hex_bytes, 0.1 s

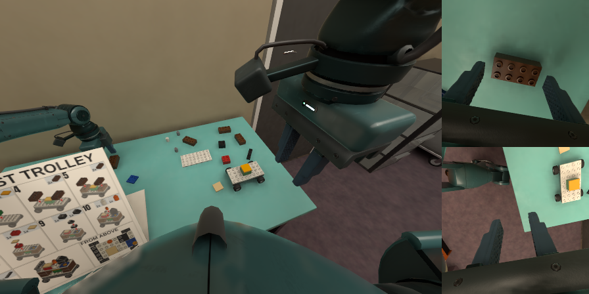R 109 182 137, 0 100 0, -33 0 95, 35. L -454 464 388, 0 100 0, -26 0 97, 78. Base. Head -3 46. Camera 501, 0 72 70, 100 0 0

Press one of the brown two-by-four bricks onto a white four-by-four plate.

800800800800800800AEB8018028408008008004A1800800800800800
